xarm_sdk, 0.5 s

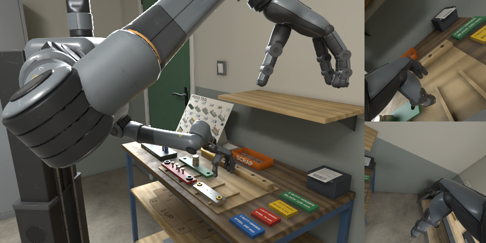R 544 -267 528, 0 0 -100, 100 0 0, 96, tips 17 -13 122, 29 106 123, 6 107 125, -18 107 121. L 453 325 67, 1 0 -100, -81 -59 -1, 60, tips 17 -8 124, 27 -84 125, 6 -85 125, -16 -85 121. Base. Camera 390 -765 590, -9 96 -27, 100 9 -3
right.set_servo_cartesian([544.2, -266.8, 527.6, -180.0, 0.0, 90.0])
right.set_gripper_position(850)
right.move_thumb(16.8, -12.7, 121.9)
right.move_index(29.1, 106.0, 123.5)
right.move_middle(5.6, 107.0, 124.6)
right.move_ring(-18.0, 106.8, 121.1)
left.set_servo_cartesian([453.1, 325.1, 67.4, -179.7, -0.2, -54.2])
left.set_gripper_position(533)
left.move_thumb(16.9, -8.1, 123.7)
left.move_index(27.0, -84.4, 125.1)
left.move_middle(5.6, -85.2, 124.7)
left.move_ring(-16.0, -85.0, 121.1)
base.move(0.0, 0.0, 0.0)

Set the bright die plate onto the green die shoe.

right.set_servo_cartesian([544.3, -267.0, 527.8, -180.0, 0.0, 90.0])
left.set_servo_cartesian([400.0, 224.5, 63.2, -180.0, 0.1, -53.8])
left.set_gripper_position(534)
left.move_thumb(17.1, -8.1, 123.7)
left.move_index(26.6, -84.7, 125.1)
left.move_middle(5.6, -85.1, 124.7)
left.move_ring(-15.7, -85.2, 121.1)
